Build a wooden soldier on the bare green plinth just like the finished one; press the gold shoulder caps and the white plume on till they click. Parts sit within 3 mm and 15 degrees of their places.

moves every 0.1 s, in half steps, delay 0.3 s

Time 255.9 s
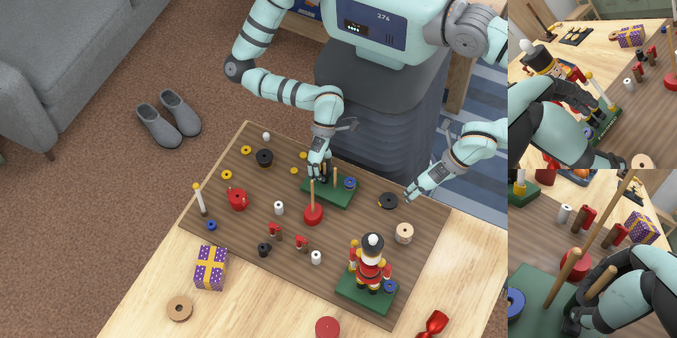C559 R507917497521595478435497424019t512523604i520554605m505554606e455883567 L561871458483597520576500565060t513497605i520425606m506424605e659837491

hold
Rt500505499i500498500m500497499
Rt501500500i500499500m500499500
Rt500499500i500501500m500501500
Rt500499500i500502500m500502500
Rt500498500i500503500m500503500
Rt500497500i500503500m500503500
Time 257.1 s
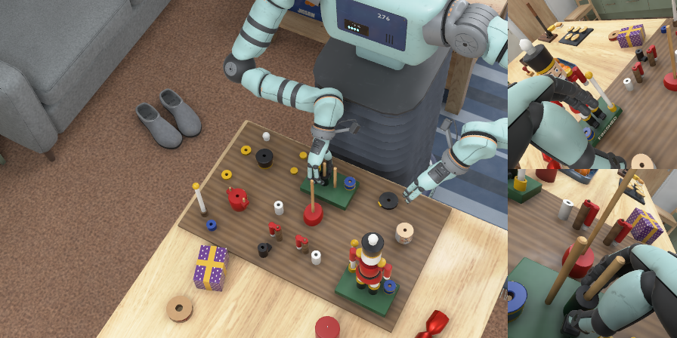C559 R507920497521595478435497424028t513518604i520559605m505559606e455883568 L561871458483597520576500565060t513497605i520425606m506424605e659837491

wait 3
R504494502
R500486504
R498476508
R496466509
R498470508
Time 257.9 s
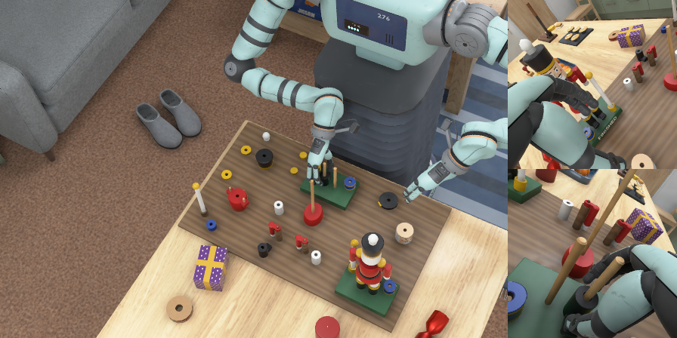C559 R507919497521595478435497424038t513514604i520564605m505564605e455883568 L561871458483597520576500565060t513497605i520425606m506424605e659837491

R502486503
hold
hold
hold
Ri500502500
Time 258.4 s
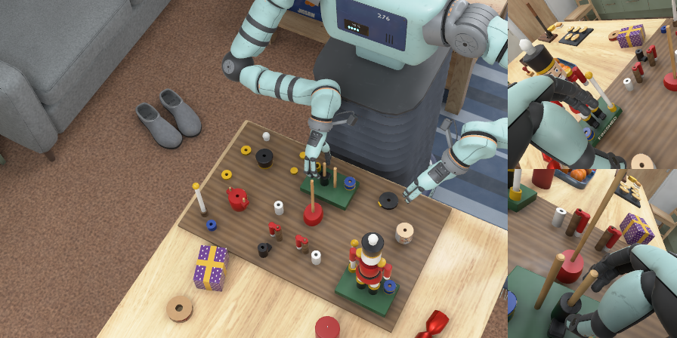C559 R506913499521595478435497424038t513514604i520564605m505564605e454883569 L561871458483597520576500565060t513497605i520425606m506424605e659837491

Rt500494501i499508501m500492497
Rt500486501i496516501m499479483
Rt500479499i494520499m500474466
Rt500481498i495515498m501483467
Ri496509498m501492478
Ri498504499m500498489
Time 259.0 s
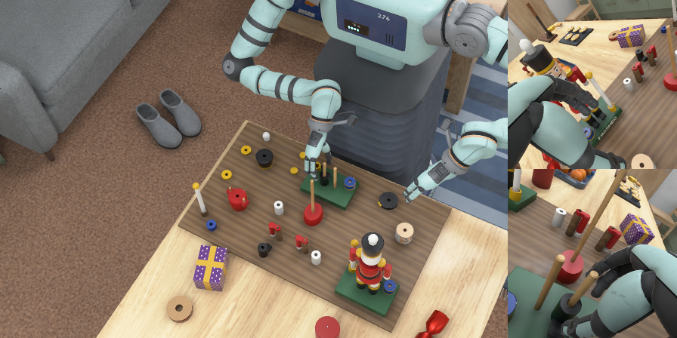C559 R506913499521595478435497424043t513508605i519572606m504555600e454883569 L561871458483597520576500565060t513497605i520425606m506424605e659837491

Rm500499494
hold
R491502505t500508500i500495501e468476504 L496506500t500496500i500504500m500505500
R466504510t500512496i500490498e448466518 L473516497501498502500
R433508515502502499500t500513493i500489494e428454539 L444530490501496502500t500496500m500505500
